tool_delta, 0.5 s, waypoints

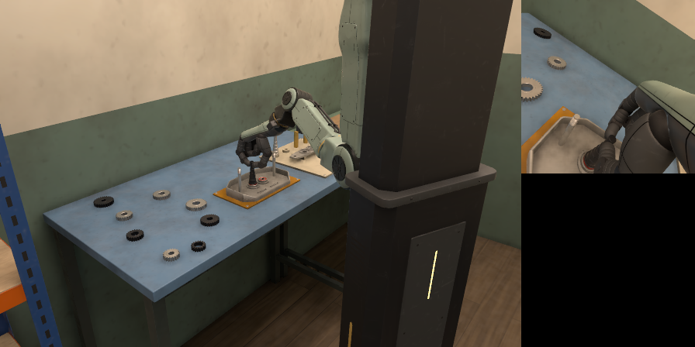R -39 521 1231, -12 99 -5, -79 -6 61, 0, tips 23 41 128, 25 67 130, 8 54 76, -13 52 68. Base. Camera 593, -1 40 91, 100 2 0

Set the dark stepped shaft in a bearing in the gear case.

R500500501t500500499i500499500m500499501r500499500 B501500499
